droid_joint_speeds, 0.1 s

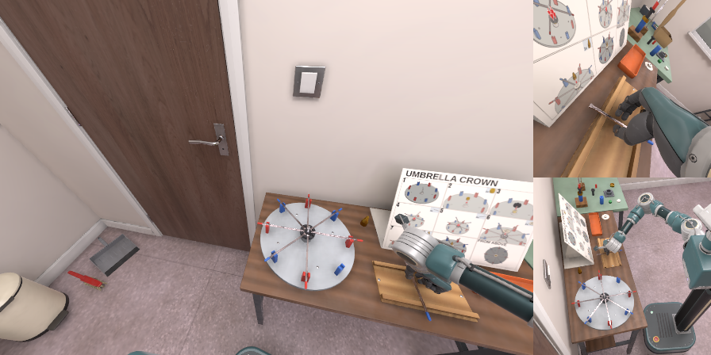R joints 71 60 -98 105 45 -94 133, 484 -340 33, 1 -1 -100, 18 -98 1, 15, tips 15 32 124, 24 62 125, 6 62 125, -10 40 66, -21 39 60. Torso joints 660. Base. Camera 132 25 639, 70 26 -67, 34 -94 0

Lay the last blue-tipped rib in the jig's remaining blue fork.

[-0.01, 0.00, 0.00, -0.01, -0.01, 0.01, 0.00, 0.84, 0.000, 0.000, 0.000, 0.000, 0.000, 0.000, 0.000, 0.000, 0.000, 0.000, 0.000, 0.000, 0.000, 0.000, 0.000, 0.000, 0.000, 0.000, 0.00]
